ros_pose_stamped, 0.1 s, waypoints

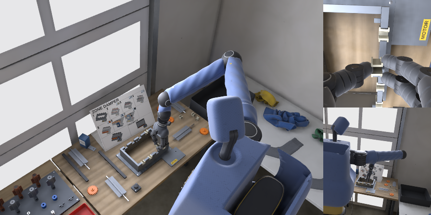R 576 -289 123, 1 13 -99, -99 12 0, 12, tips 0 -18 176, 15 16 178, -15 17 178. Base. Camera -164 689 1736, 42 -55 -72, -76 -64 5
pose: {position: {x: 0.5761, y: -0.2887, z: 0.1227}, orientation: {x: -0.662, y: 0.747, z: 0.045, w: 0.049}}
gripper: {position: 0.0118}
thumb: {thumb_x: 0.0000, thumb_y: -0.0178, thumb_z: 0.1759}
index: {index_x: 0.0152, index_y: 0.0159, index_z: 0.1782}
middle: {middle_x: -0.0152, middle_y: 0.0171, middle_z: 0.1776}
base: {forward: 0.0000, left: 0.0000, turn_left: 0.000}

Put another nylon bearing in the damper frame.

pose: {position: {x: 0.5673, y: -0.2752, z: 0.1087}, orientation: {x: -0.669, y: 0.740, z: 0.050, w: 0.048}}
gripper: {position: 0.0001}
thumb: {thumb_x: 0.0000, thumb_y: -0.0074, thumb_z: 0.1717}
index: {index_x: 0.0152, index_y: 0.0051, index_z: 0.1741}
middle: {middle_x: -0.0152, middle_y: 0.0095, middle_z: 0.1751}
base: {forward: 0.0000, left: 0.0000, turn_left: 0.001}
